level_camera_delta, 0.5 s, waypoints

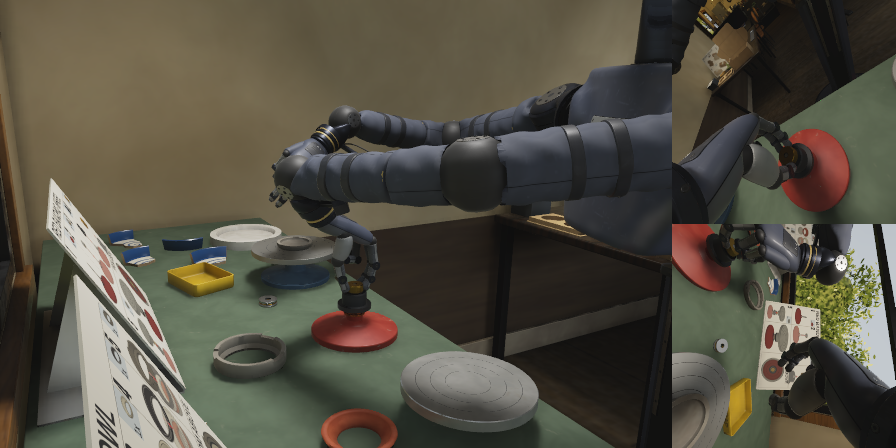R -115 226 1132, -66 75 5, -16 -7 -98, 44, tips 15 17 124, 24 76 125, 6 76 125, -10 41 65, -22 39 59. L 33 338 916, 0 100 0, -85 0 -53, 21, tips 15 -29 124, 23 -65 125, 6 -65 124, -10 -40 64, -21 -39 58. Base. Camera 434, 0 24 97, 100 0 0

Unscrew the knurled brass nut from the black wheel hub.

R501500500500500500499t500500500i500501500m500500500r500500500l500500499 L501500501500494500480t507452473i496524491m499523489r500500494l501499496 B500500500
